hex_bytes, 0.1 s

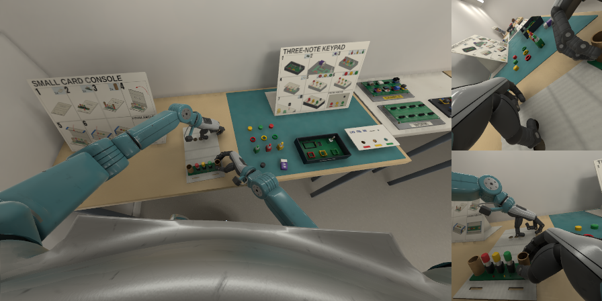R -33 571 273, -79 60 10, 6 -8 99, 16, tips 16 33 123, 21 64 125, 4 64 125. L -65 597 433, -2 100 7, -94 1 -35, 25, tips 15 -19 107, 17 -75 108, 6 -44 68. Base. Camera 601, 0 86 51, 100 0 0

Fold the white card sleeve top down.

800800800800800800FB18008008008008008008008008007FC8047B882F7367F6E3A8008008008008008008008007E8800800800
